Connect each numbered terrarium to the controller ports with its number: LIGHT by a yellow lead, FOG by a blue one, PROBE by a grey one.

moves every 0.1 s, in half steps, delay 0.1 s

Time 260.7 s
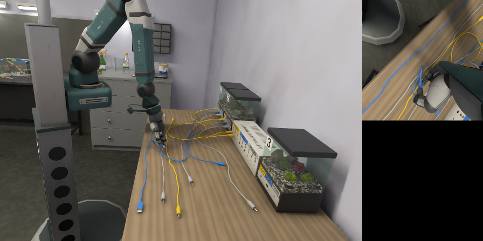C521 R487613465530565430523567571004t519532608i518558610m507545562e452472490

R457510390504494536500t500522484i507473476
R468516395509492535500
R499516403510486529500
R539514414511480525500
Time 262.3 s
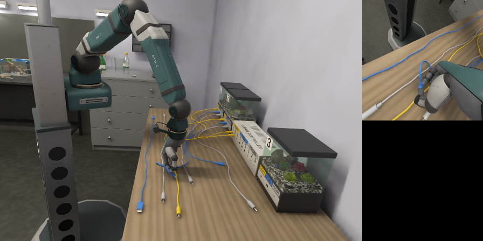C521 R501621428517582445473558577005t517532607i518558611m507546561e460491466

R500500500t501500500i501500500m500500499
Rt500498500i500502500m500501499
Rt500495502i499504500
R500496500t499491501i499511498m500499503
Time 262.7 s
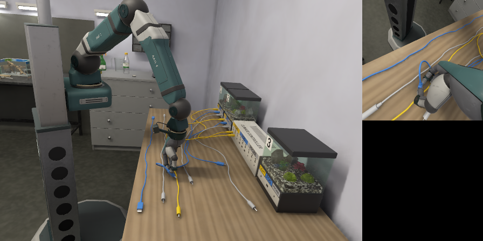C521 R501621428517582445473558577006t517532607i519559611m507546561e460491466

R500488500t499491500i498510497m500497507
R499476506500502500500t500499498i499505498m500499507
R499464514498506498500t501503498i500500499m500501507
R499462534495518495500m500500506
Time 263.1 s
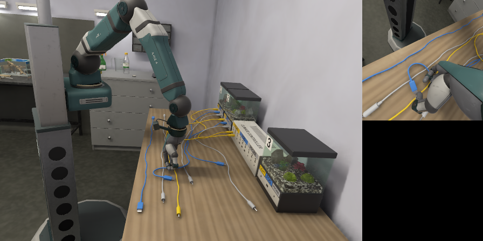C521 R501618429516582445473558577018t517523608i517569608m507543566e459489467

R498466563492532488500i500498499m500500505
R497474589492544482500t500501500m500499504
R495480605493550478500
R496484612497554475500
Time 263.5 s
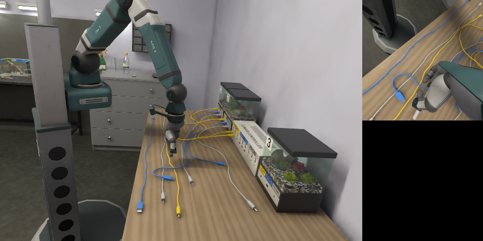C521 R500611441510578438495563578013t518527606i517567608m507544573e455480476

R497484614502556472500
R499484616506556471500
R501488619513554470500
R503492619517552469500
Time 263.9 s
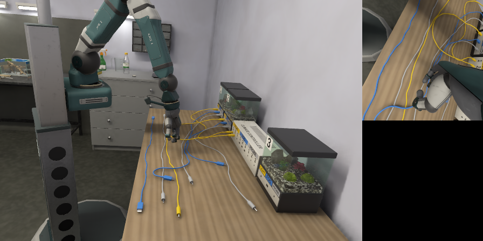C521 R498607467499578437543557570013t517527607i517566607m507544574e451471489

R507496618521550470500
R509496619527546471500
R509498617531546470500
R510498615537544471500
